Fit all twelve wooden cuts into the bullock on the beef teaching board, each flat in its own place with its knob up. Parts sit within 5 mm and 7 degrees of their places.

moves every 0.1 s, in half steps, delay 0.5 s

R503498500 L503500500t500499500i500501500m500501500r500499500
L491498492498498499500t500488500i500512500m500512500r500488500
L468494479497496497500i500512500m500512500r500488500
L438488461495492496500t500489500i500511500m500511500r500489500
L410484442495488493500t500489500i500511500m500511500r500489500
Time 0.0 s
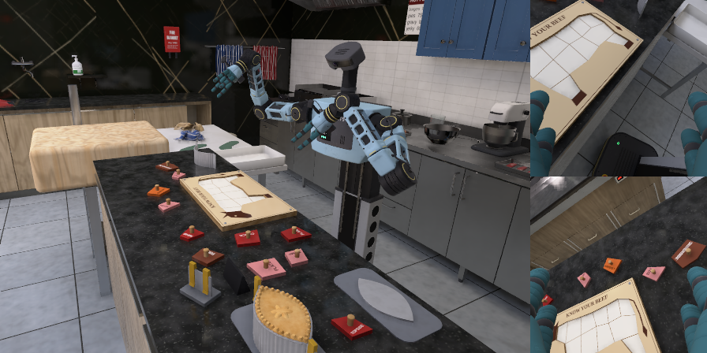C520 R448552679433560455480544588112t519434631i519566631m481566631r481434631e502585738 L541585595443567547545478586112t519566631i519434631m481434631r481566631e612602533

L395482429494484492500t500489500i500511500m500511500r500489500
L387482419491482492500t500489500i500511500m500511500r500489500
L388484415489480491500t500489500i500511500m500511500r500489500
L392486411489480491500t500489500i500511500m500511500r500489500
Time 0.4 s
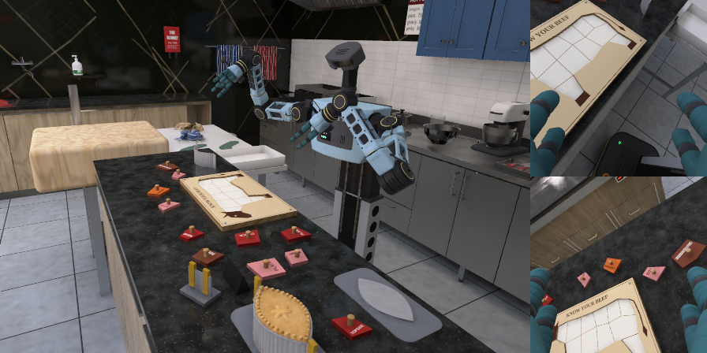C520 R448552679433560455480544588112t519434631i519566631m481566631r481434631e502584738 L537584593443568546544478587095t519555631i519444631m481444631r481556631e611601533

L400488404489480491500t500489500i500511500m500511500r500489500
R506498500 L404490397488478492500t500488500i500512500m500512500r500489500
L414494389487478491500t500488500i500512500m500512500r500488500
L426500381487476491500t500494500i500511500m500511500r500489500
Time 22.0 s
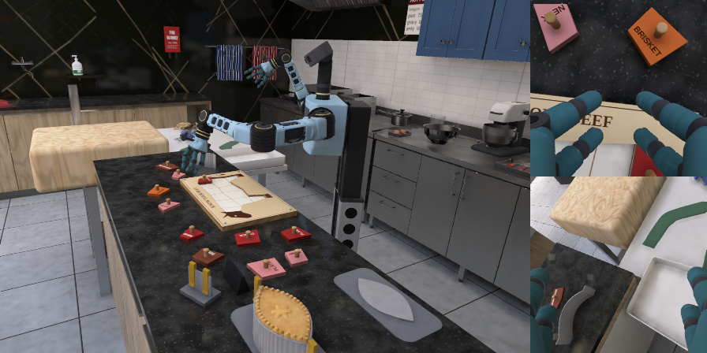C520 R483552789420560510543544579112t519434631i519566631m481566631r481434631e563585798 L425626611464591478445499584028t519522631i519478631m481478631r481522631e502582575

L469504417499548504500
L469508417499548504500
L472514420499546504500
L474522427499542504500
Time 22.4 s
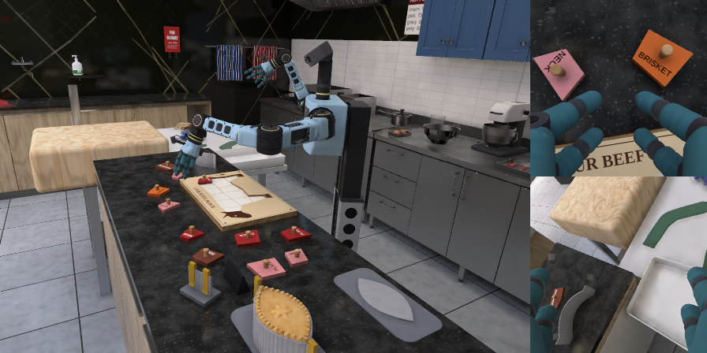C520 R483552789420560510543544579112t519434631i519566631m481566631r481434631e563585798 L419626598458590488470499595028t519522631i519478631m481478631r481522631e508582567

L481530440499536504500
L488532460499528504500
L493530478500522503500
L499520492
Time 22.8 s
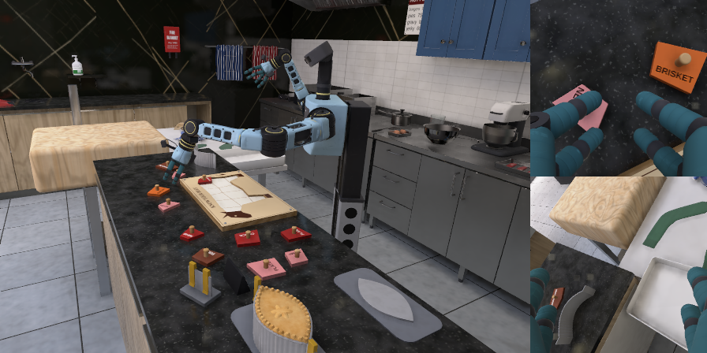C520 R483552789420560510543544579112t519434631i519566631m481566631r481434631e563585798 L414627586455590498494499600028t519522631i519478631m481478631r481522631e511582563

hold
L503502500
hold
hold
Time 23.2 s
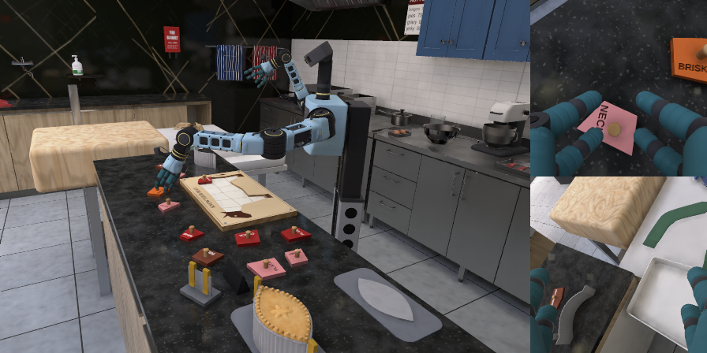C520 R483552789420560510543544579112t519434631i519566631m481566631r481434631e563585798 L409632575454589508518500598028t519522631i519478631m481478631r481522631e511584564

hold
hold
hold
L503498503
hold
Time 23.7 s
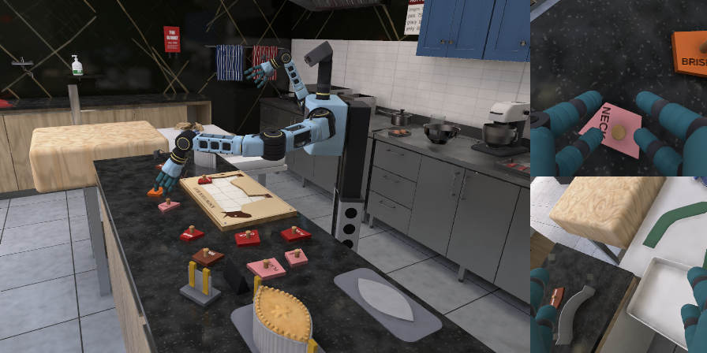C520 R483552789420560510543544579112t519434631i519566631m481566631r481434631e563585798 L409634574454588510522500598028t519522631i519478631m481478631r481522631e511586564

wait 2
L504520498
L505540497499500502500t500499500i500502500m500501500r500499500
L505552497t500496499i500507498m500506498r500494498
L503544497t500495500i500505500m500505500r500495500
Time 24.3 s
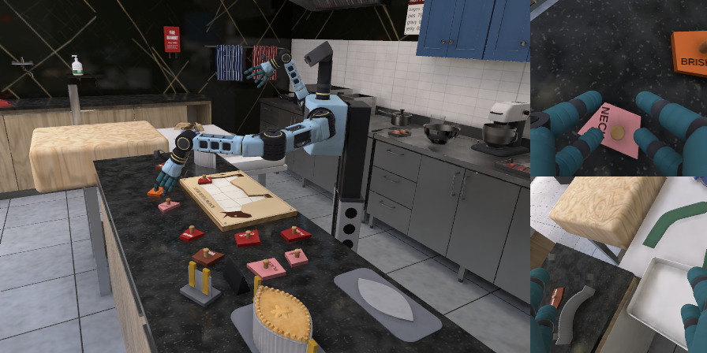C520 R483552789420560510543544579112t519434631i519566631m481566631r481434631e563585798 L409635575455588510521500598028t519522631i519478631m481478631r481522631e511586564

L501530498i500505500m500504500r500496500
L503518500t500496501i500504501m500503501r500497501
L503508500t500495500i500504500m500504500r500496500
Lt500495500i500505500m500504500r500496500
Lt500494500i500505500m500505500r500495500
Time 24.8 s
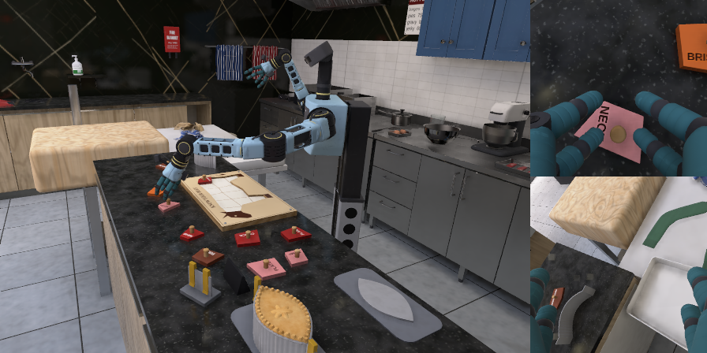C520 R483552789420560510543544579112t519434631i519566631m481566631r481434631e563585798 L409640574454588510521500598025t519521631i519480631m481480631r481520631e511588564

Lt500495500i500505500m500504500r500498500
Lt500495500i500505500m500499500r500501500
Lt500495500i500505500
Lt500499499i500501499m500503499r500497499
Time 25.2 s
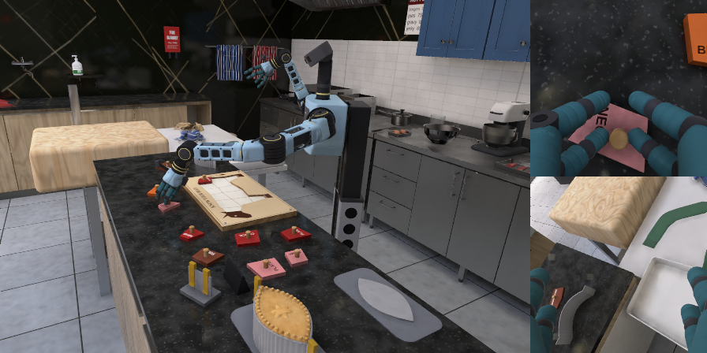C520 R483552789421560510543544579112t519434631i519566631m481566631r481434631e563585798 L409644574454588510522500598013t519515631i519486631m481484631r481516631e511589565

Lt500497498i500505497m500509497r500492497
Lt500495497i500508496m500512496r500489496
Lt500495498
Lt500498499i500504499m500506498r500493498
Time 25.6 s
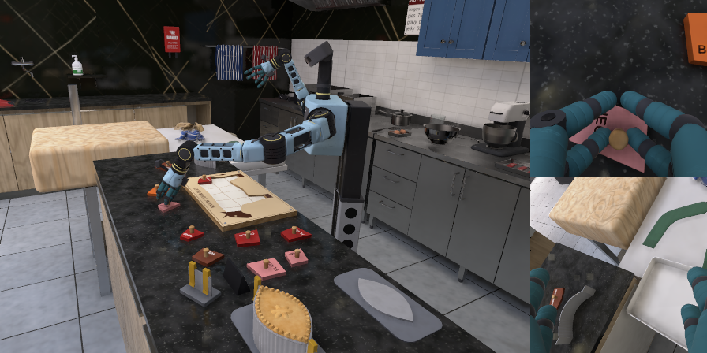C520 R483552789420560510543544579112t519434631i519566631m481566631r481434631e563585798 L409644574454588510521500598001t519509631i519491631m481486632r481514632e511589565

hold
L503484500
L503462503500498500500
L504434522500490500500
L508416555500474500500
L515412583500462500500i500503498
L523420595500454500500
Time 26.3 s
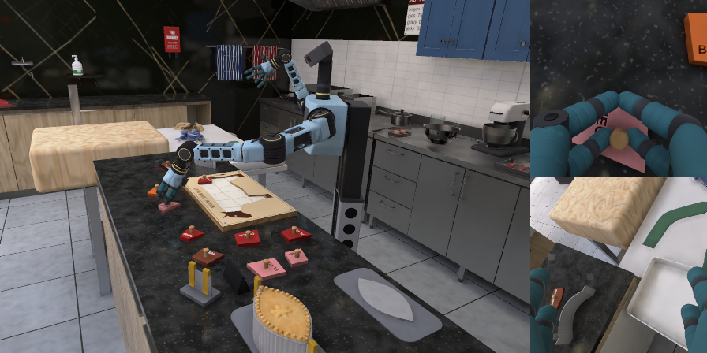C520 R483552789420560510543544579112t519434631i519566631m481566631r481434631e563585798 L409644574454588510522500598000t519506630i519494630m481488631r481514631e511589565

L531436592500450500500
L538456584500450500500i500503499
L543472578500450500500
L546484569500450500500
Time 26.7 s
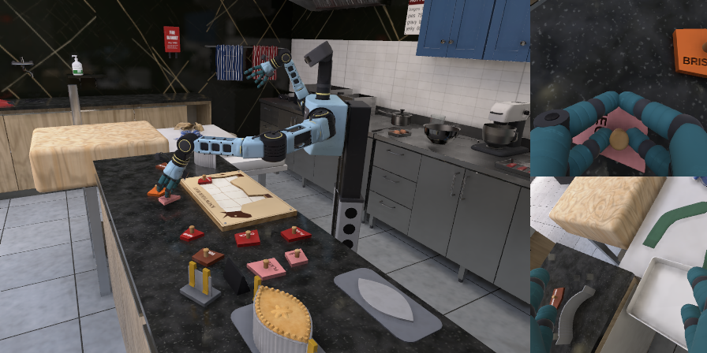C520 R483552789421560510543544579112t519434631i519566631m481566631r481434631e563585798 L409636577454588507516500599000t519507630i519494631m481488631r481514631e511586564

L548490561500450500500
L547496555501450498500
L550500546501450498500
L549500541501450498500
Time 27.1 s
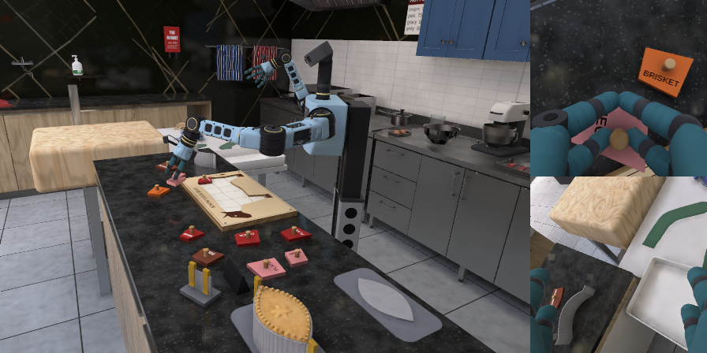C520 R483552789421560510543544579112t519434631i519566631m481566631r481434631e563585798 L413625591453588496492501600000t519507630i519493630m481488631r481514631e510582565

L550500534500448500500
L551500526500448500500e479492527
L551500518500448497500e485498524
L552500511500450497500e487498518
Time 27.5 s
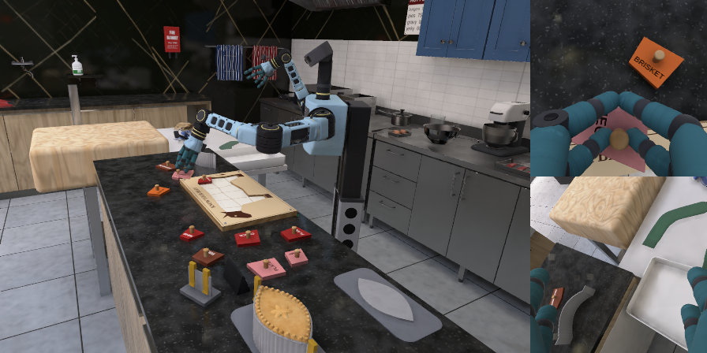C520 R483552789421560510543544579112t519434631i519566631m481566631r481434631e563585798 L422622603456588481460500592000t519507630i519493630m481488631r481514631e507581568

L553500504500450497500
L554504497500450500500e495492506
L553500488500450500500e497476500
Re498498499 L554500481501450498500e503468497
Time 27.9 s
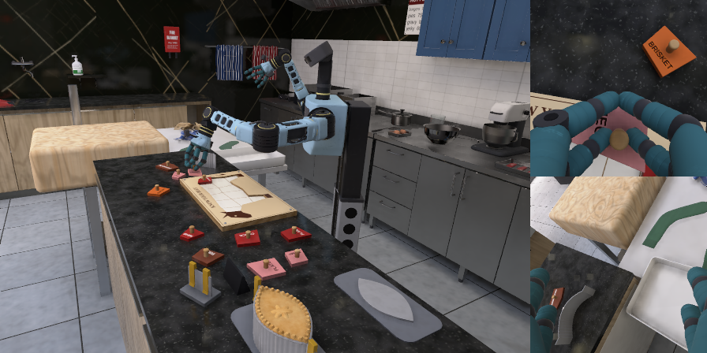C520 R483552789421560510543544579112t519434631i519566631m481566631r481434631e563585798 L429622608462588471438499578000t519507630i519493630m481488631r481514631e504581572

L555498474500448497500e507466492
L556500467500448497500e509462489
L554500460500448497500e515462483
L555500453501448498500e521464476
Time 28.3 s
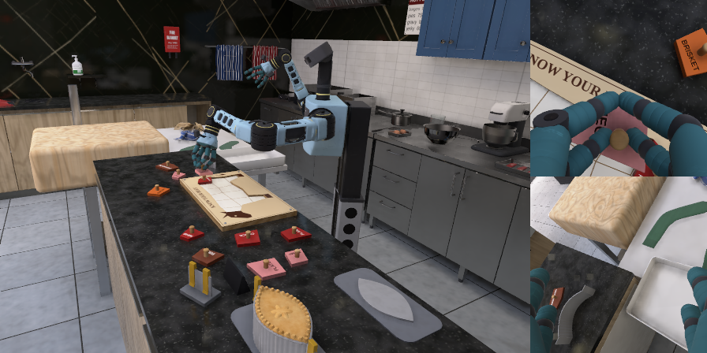C520 R483552789421560510543544579112t519434631i519566631m481566631r481434631e563585798 L439622610474588460416499554000t519507630i519493630m481488631r481514631e503580574

L556498445501450498500e527462473
L557500438501450498500e533462468
L557500433501448498500e538466466
L558500425501448498500e543470463
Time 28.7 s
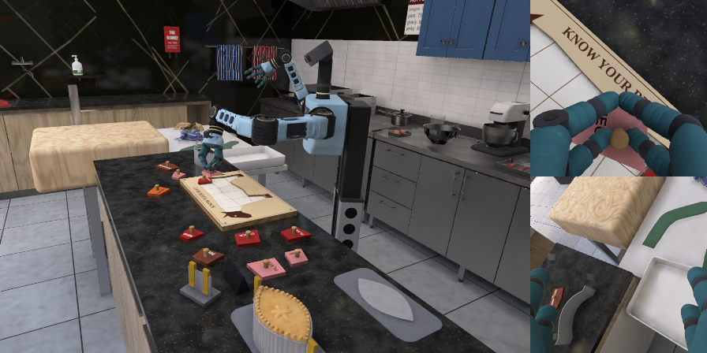C520 R483552789420560510543544579112t519434631i519566631m481566631r481434631e563585797 L448622606486588454404499528000t519507630i519493630m481488631r481514631e504575572

L556502419501448498500
L557506411500450497500i500504499
L558514404500448497500
L556524397500448497500
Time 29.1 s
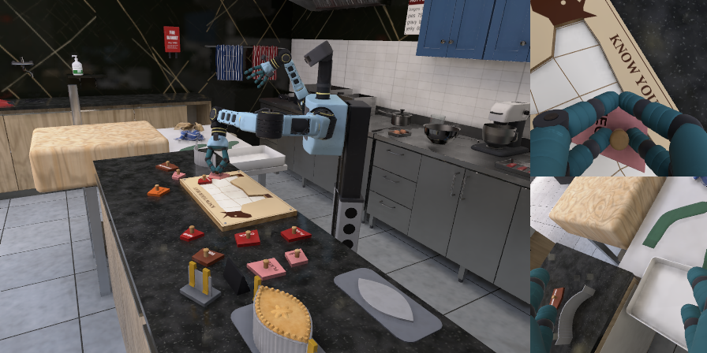C520 R483552789421560510543544579112t519434631i519566631m481566631r481434631e563585798 L457622598500588453400499499000t519507630i519493630m481488631r481514631e509568567

L549536399500452500500i500503498
L538548408500458500500
L527554430500470500500
L514554459
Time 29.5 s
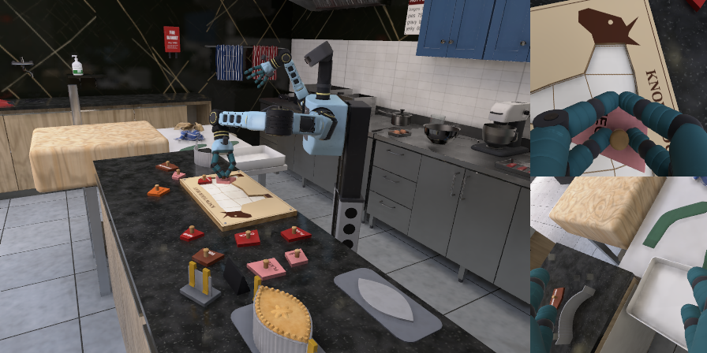C520 R483552789420560510543544579112t519434631i519566631m481566631r481434631e563585798 L466622585514588455405499469000t519507630i519493630m481488631r481514631e517565560

L506542484
hold
hold
hold
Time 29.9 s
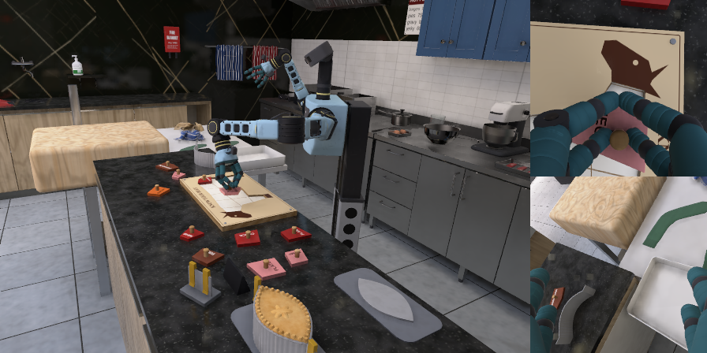C520 R483552789420560510543544579112t519434631i519566631m481566631r481434631e563585798 L474628568526588461417500444000t519507630i519493630m481488631r481514631e526570552

hold
hold
L503506500
L502512501
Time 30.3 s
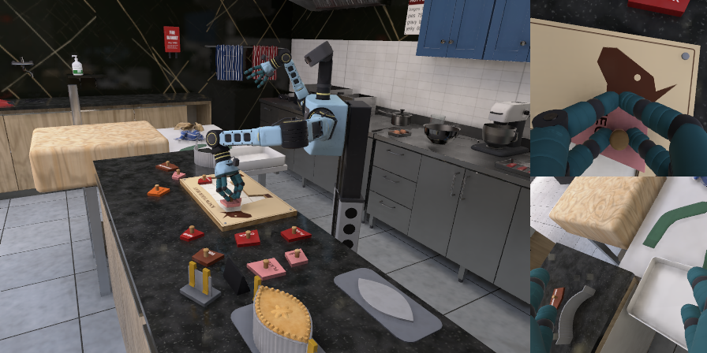C520 R483552789421560510543544579112t519434631i519566631m481566631r481434631e563585798 L476636563529588463422500438000t519506630i519493630m481488631r481514631e528572551

L504518501
L503518500
L503516500
L501514498
